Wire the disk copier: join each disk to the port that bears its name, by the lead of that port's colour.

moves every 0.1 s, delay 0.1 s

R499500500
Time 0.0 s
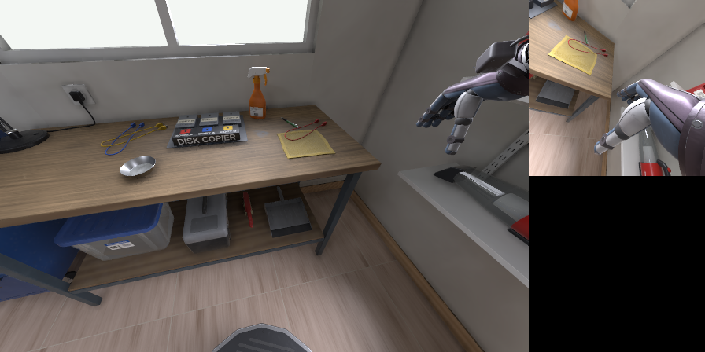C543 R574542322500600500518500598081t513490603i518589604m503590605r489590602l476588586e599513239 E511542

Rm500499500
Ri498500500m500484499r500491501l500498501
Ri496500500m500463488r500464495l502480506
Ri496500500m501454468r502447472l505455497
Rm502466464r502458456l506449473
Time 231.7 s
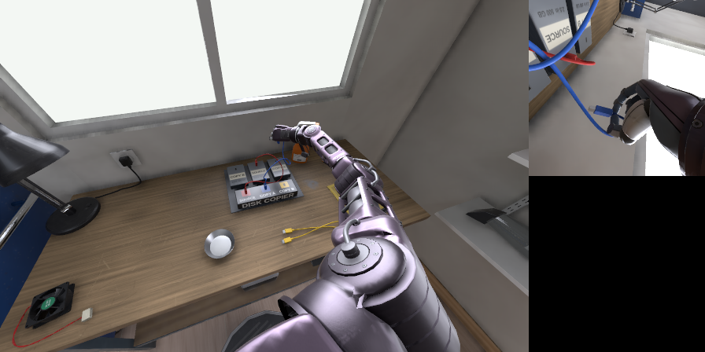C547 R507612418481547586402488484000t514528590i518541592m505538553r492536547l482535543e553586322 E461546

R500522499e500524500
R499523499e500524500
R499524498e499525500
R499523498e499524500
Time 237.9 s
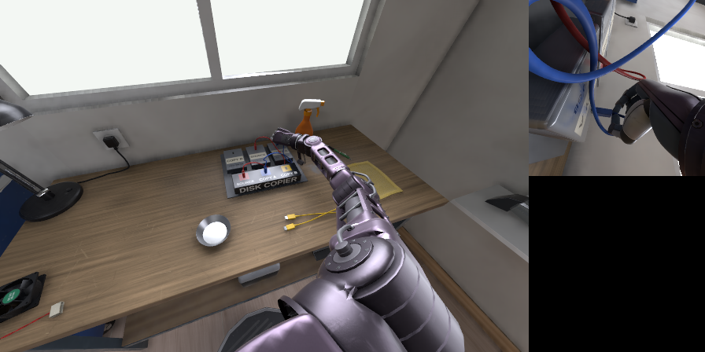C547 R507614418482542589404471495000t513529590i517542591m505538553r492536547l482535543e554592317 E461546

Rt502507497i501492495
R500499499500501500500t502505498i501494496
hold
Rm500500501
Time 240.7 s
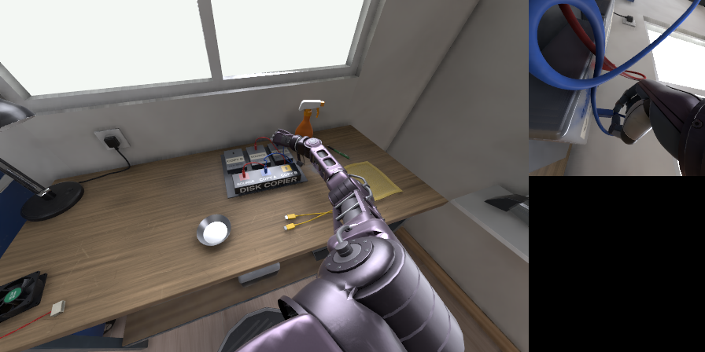C547 R507615419480541589405468493000t512530590i517542591m505538553r492536547l482535543e550594319 E461546

R500509500
hold
hold
hold
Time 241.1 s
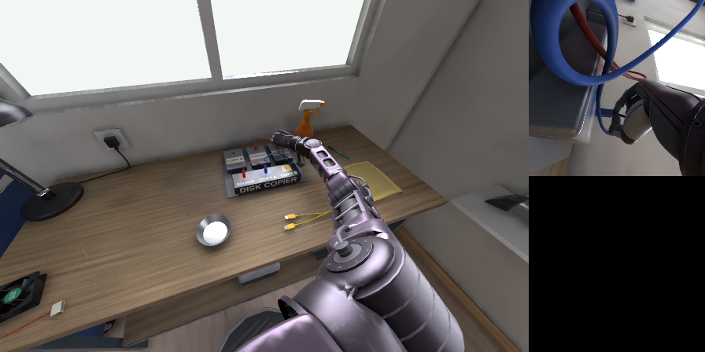C547 R507616418480541589405468493000t512530590i517542591m505538553r492536547l482535543e550594318 E461546

R499508499
R499511499
R499515499
R499517499
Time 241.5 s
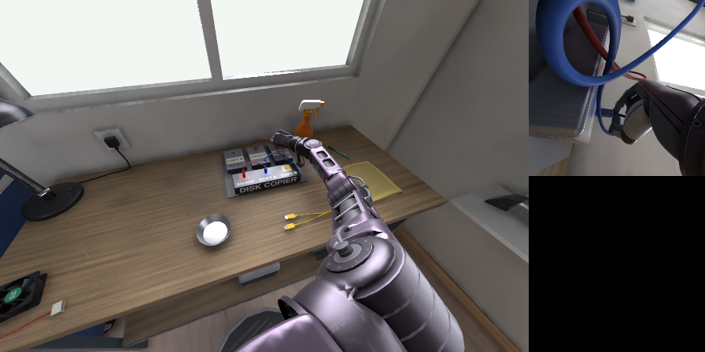C547 R507616419480540589406468493000t512530590i516543591m505538553r492536547l482535543e549594319 E461546

hold
hold
R498517500
hold
hold
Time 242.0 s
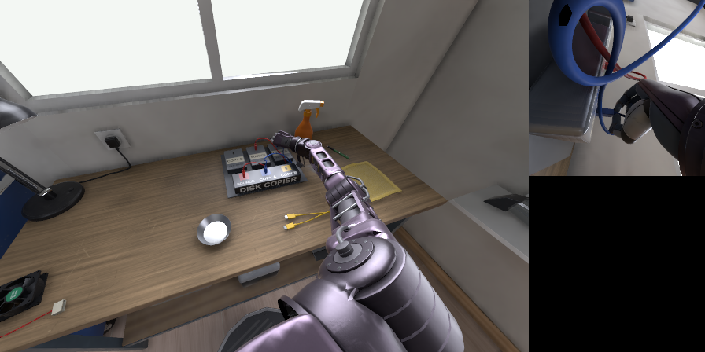C547 R507616420480540589406468493000t512531590i516543591m505538553r492536547l482535543e548595320 E461546

R498512499t504508496e503501499
R498508499t503502499i501495497m500499502r500499501l500500501e505499499
R498505499t502491501i498511500m500500505r500499505l501499505e505499499
R499502499t501484501i498521500m500499508r500499505l500499504
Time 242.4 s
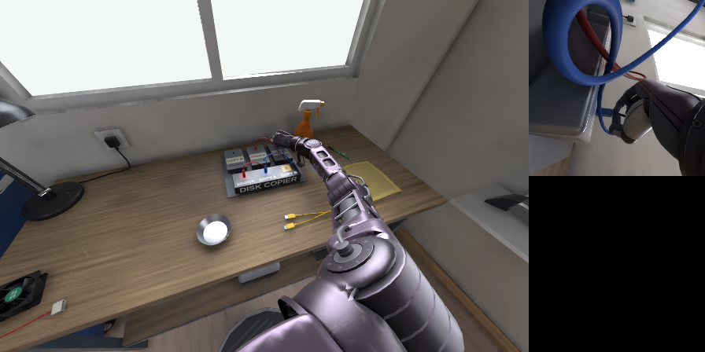C547 R507616419480541589405468493000t512530590i517544591m505537554r492535548l482535543e550594319 E461546

R499500499t502484502i496522500m500500507l500499505
R499497499t502485501i497515499r500500502
R500496496t502490499i499506499m500500502
R502495493t502492499i500502500r500500502
